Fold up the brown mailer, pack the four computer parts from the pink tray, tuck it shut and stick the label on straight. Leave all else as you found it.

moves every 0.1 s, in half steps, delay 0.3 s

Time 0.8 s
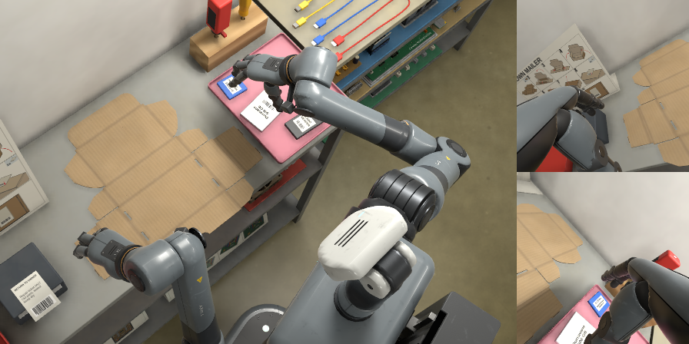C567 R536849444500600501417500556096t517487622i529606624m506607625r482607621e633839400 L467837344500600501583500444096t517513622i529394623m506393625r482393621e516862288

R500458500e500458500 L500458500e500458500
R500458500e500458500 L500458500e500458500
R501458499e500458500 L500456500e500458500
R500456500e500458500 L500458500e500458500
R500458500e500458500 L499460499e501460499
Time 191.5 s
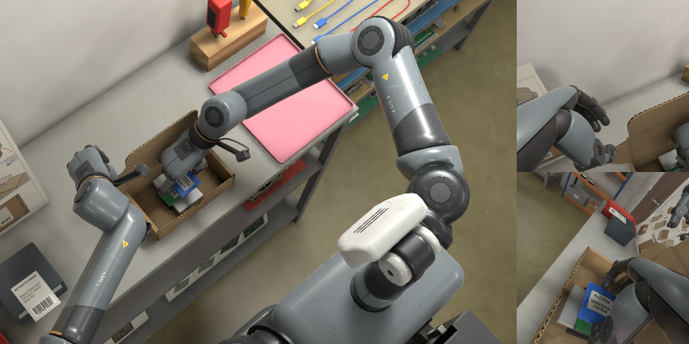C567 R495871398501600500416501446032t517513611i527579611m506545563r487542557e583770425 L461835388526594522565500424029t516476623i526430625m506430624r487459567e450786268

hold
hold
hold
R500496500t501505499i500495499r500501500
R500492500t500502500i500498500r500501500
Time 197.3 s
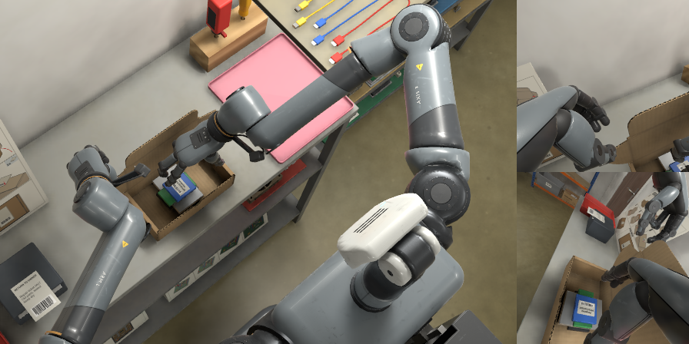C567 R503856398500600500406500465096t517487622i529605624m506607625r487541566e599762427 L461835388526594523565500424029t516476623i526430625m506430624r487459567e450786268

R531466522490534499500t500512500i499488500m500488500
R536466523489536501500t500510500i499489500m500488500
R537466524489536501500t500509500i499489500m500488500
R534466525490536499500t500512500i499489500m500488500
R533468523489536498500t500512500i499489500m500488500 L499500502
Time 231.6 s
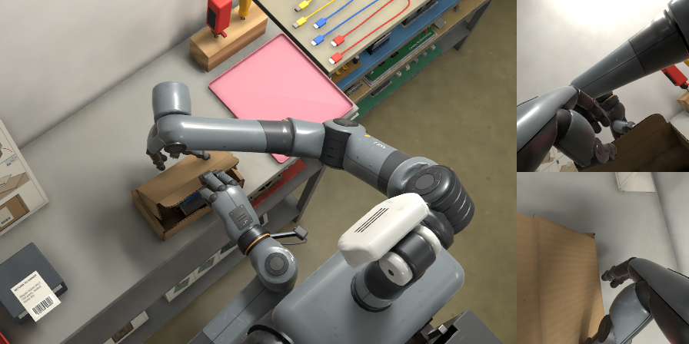C567 R496864409558581493419558510096t517491622i529606623m506607625r487540566e576826403 L512835381455568558542573446026t516475623i525432625m506432625r487460567e486843274

L487520512t501494499i500503499m500503499r500500498
Lt500499500i500501500m500501500r500500501
Lt500497499i500502499m500502499r500500499
Lt499502501i500498501m500499501r500500501
hold
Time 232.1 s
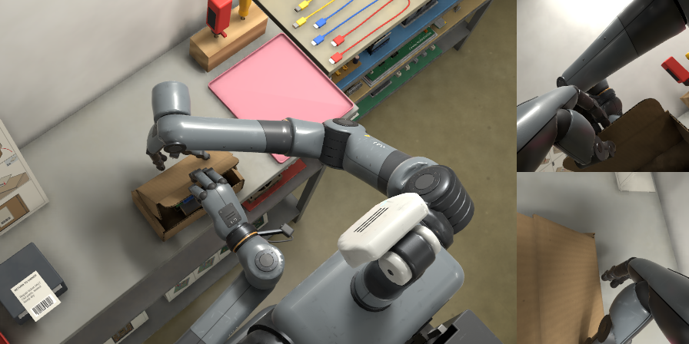C567 R496864409558581493419558510096t517491622i529606623m506607625r487540566e576826403 L507842386452563561538578450020t517471623i525436624m506435624r487460566e482840274

hold
Lt500499500i500501500m500501500
Lt500494500i499506500m500505500
hold
Lt500495500i499506500m500505500
Lt500495500i499507500m500506500
Lt500495500i499506500m500506500
Lt500495500i499506500m500506500
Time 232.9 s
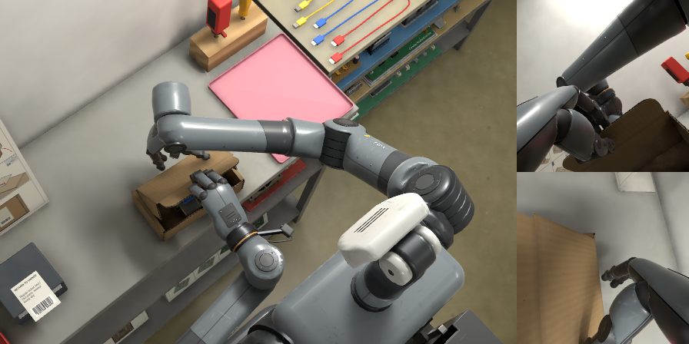C567 R496864409558581493419558510096t517491622i529606623m506607625r487540566e576826403 L507842386453563561538577450010t517466624i525440625m506439625r487460567e482840274

Lt500498499i500503499m500501499
Lt502488496i499507497m500505497r500500499
Lt503477490i499512494m500509494r500500497
Lt504471486i499515493m500512493
Lr500500497
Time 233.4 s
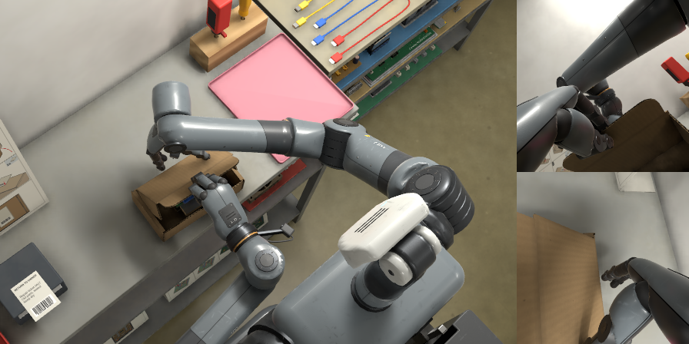C567 R496864409558581493419558510096t518491622i529606623m506607625r487540566e576825403 L507842386453563561538577450000t517463624i524446625m506445625r487460567e482840274

Lt504473487i499516493m500512494r500500497
Lr500500497
Lr500500497
hold
Lr500499497
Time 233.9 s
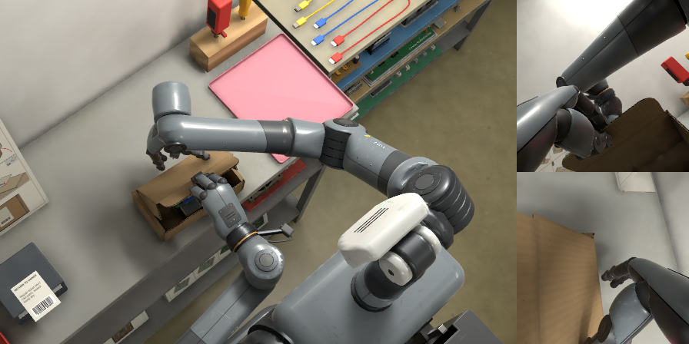C567 R496864409558581493419558510096t518491622i529606623m506607625r487540566e576826403 L507842386453563561538577450000t516460623i524447625m506446624r487460562e482840274

hold
hold
Rt500501500 Lr500499498
hold
hold
hold
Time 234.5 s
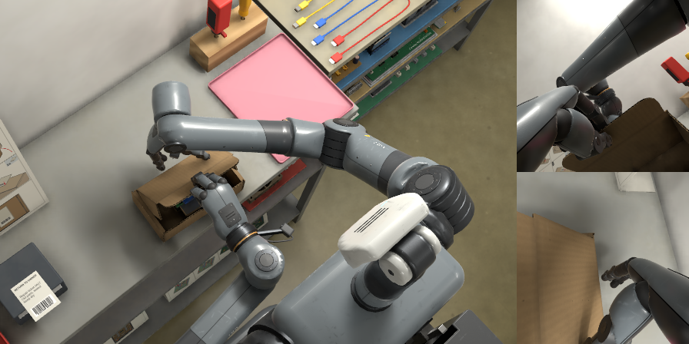C567 R496864409558581493419558510096t518491622i529606623m506607625r487540566e576825403 L507842386453563561538577450000t516460623i524447625m506446624r487458557e482840274

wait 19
Li499517492r500499500
hold
Rt501501501
R497500503500498497500 L497500503509498505500
R495498506499494489500 L496500507519494514500
R491496508499492486500t500498500 L494500510523492520500
R489496509499492486500t499496500 L494502513523494520500
R495498506498496490500t499496499 L496506507524496521500
R500500500 L503510500526498522500
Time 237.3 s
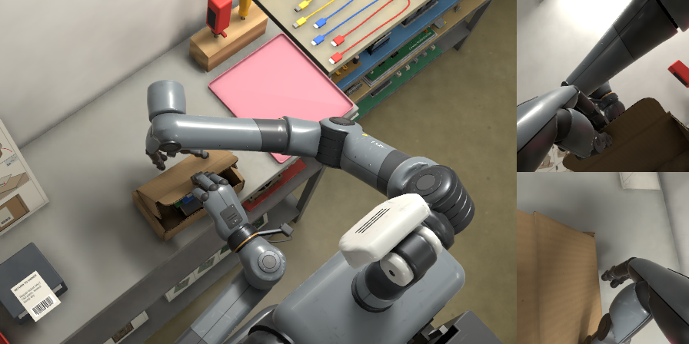C567 R496864410562578494422562508096t518492622i529606623m506607625r487540566e573824403 L507841387447554565534584458000t516460623i524447625m506446624r486457556e483841275

L504512495527500524500t505474488m500513492
Rt500499500 L505512494527500524500e494496522
L504512495527500524500
L503512497527500524500
L503512497527502524500
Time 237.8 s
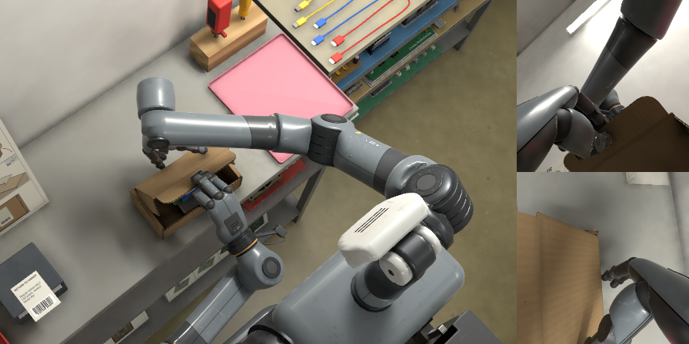C567 R495864411567574495426567505096t517488622i529606623m506607625r487540566e569821402 L506842387437526573517597480000t516460623i524446625m506445625r486457556e483841279

L503512497527502524500
L503512497527500524500
L501512498527500524500
Ri500499500 L500512500523500520500
L500512500518500516500e522512511
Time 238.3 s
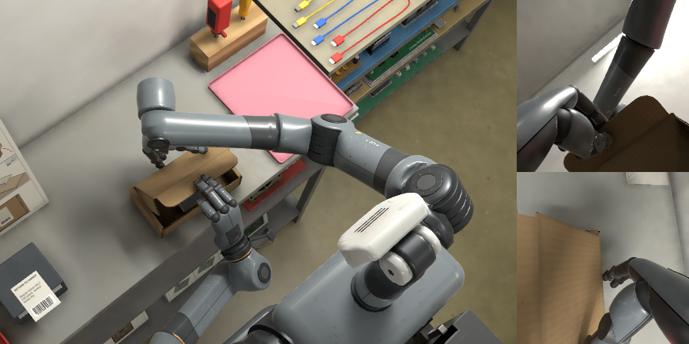C567 R495864411566575495426567505096t517487622i529607623m506607625r487540566e569821402 L507844386435496576498600503000t516460623i524446625m506445625r486457556e484841286

L501514498e523512501
L503516497503498505500e516508500
Ri500499501 L501516496t505475489i498519491m500514492e513506501
Ri500498501 L501516498500500500500e514508496
L500512500
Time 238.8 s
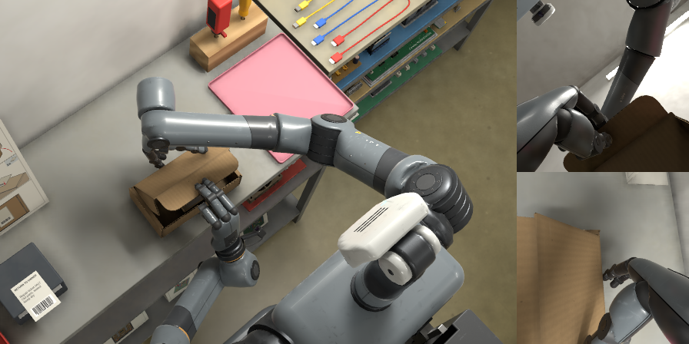C567 R495864411566575495426567505096t517487622i529607623m506607625r487540566e569821402 L508847386437473573483596521000t516459623i524445625m506445625r486457556e488843291

R500500500500498500500
Ri500497501
Ri500496501
hold
R501500498
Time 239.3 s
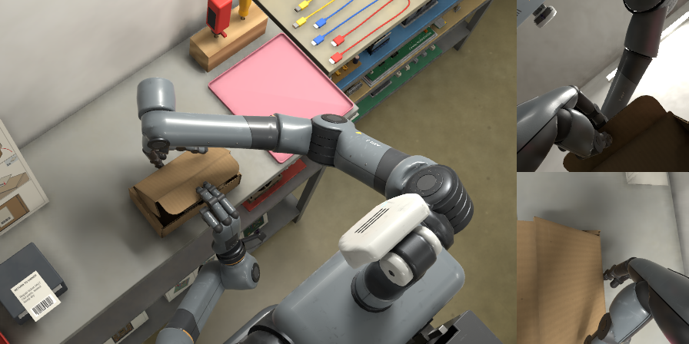C567 R495864411566575496426567505096t517487622i529608623m506607625r487540566e569821402 L509850385437473573482596521000t517459623i524445625m506445625r486457556e491845290

Ri500496501
Ri499495502
hold
Ri499493502
Ri499492502
Ri499492502
Ri499490503
Ri499488503
Ri499487503
hold
Ri499487503
Ri499486503
L496502502
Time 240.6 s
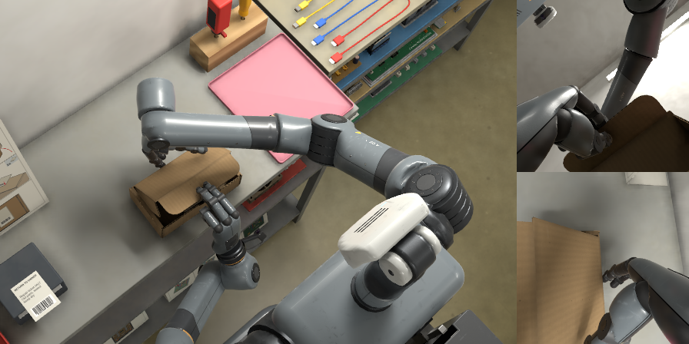C567 R495864411566575496425566506096t517487622i529603624m506607625r487540566e569821402 L509850385437473573482596521000t517459623i524445625m506445625r486457556e491845290

Ri499488503 Lt505477490i498520491m500515492
hold
Ri499490502
Ri499491501
Ri499492501
hold
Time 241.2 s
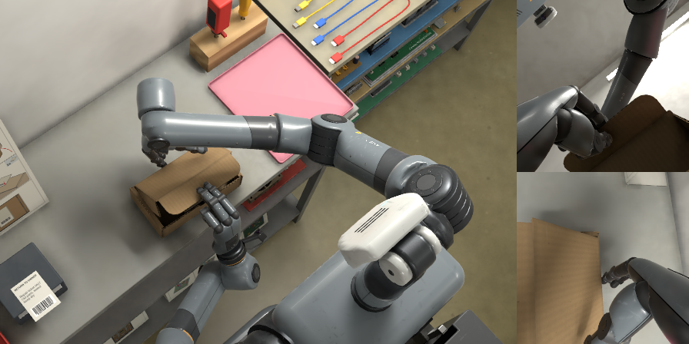C567 R495864411566575496425566506096t517487622i528600625m506607625r487540566e569821402 L509850385437473573482596521000t517459623i524445625m506445625r486457556e491845290

Ri499492502
hold
Ri499491502
Ri499490502
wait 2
L493506505500500500500
L492514506500504500500
L491518508
L489520509499504502500
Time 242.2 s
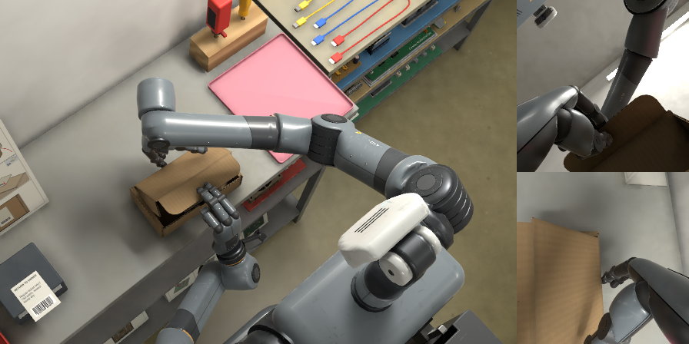C567 R495864411566575496425566506096t517487622i528600625m506607625r487540566e569821402 L509850385437473573482596521000t517459623i524445625m506445625r486457556e491845290

L488522511497504500500
L487520512498502499500
L487520512
L487518512
L488516511t504474488m500513493
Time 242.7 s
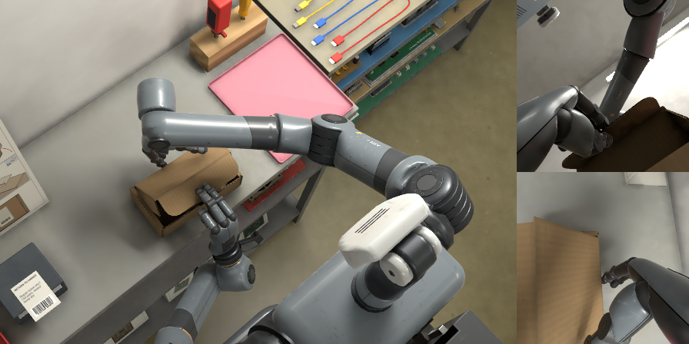C567 R495864411566575496425566506096t517487622i528600625m506607625r487540566e569821402 L508854386440472575482596522000t517460623i524446625m506446624r486457556e492845292

Ri499490502 Lt503471486i499516493
hold
R501502498497498497500
hold
hold
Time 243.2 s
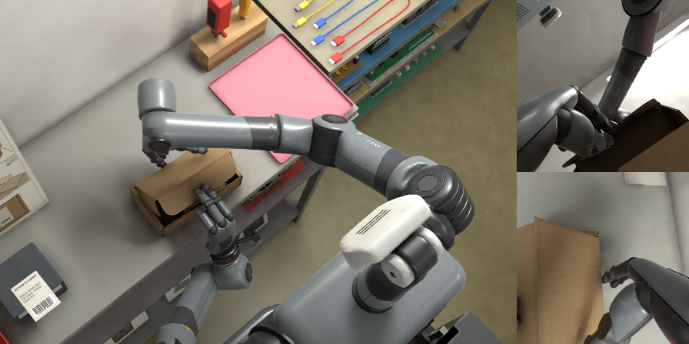C567 R495863411566575496425566507096t517487622i529601625m506607625r487540566e569821402 L507856387441470575482595524000t517461624i524446625m506445624r486457556e493845294

hold
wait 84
R504504498499498502500 L496508505487502491500t503475488i499516493m500513494
R505504497499498504500 L503508500479504484500t501488496i499507498m500506498
R507504498498500506500 L504512498472502481500t500501500i500499500m500501500
R508504499498500506500 L500514503469502478500t500501500m500499500
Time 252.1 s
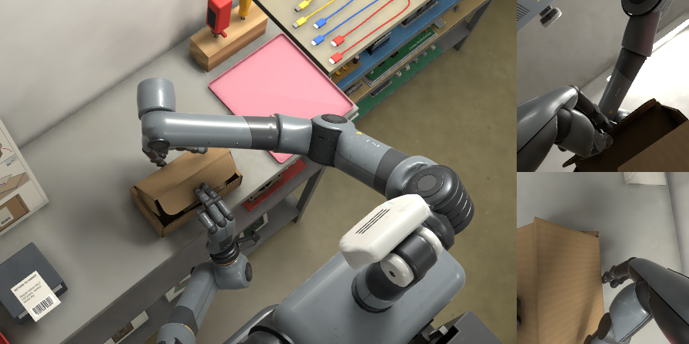C567 R495863411566575496425566507096t517487622i529601625m506607625r487540566e569821402 L507856387441470575482595524000t517460623i524445625m506445624r486457556e494845294

R508504499498500506500i499490502 L499514504469500478500t500501500i500500499m500500499
R507502498498500506500 L500514503470500479500t500500499i500501499m500501498
R507502498499500507500 L500516500472500478500t500501499i500500499m500501498
R507504498499500507500 L500518500472500478500t501502498i500497498m500500498r500502504
R507504501499500507500 L500516500470500479500i500497498r500503506
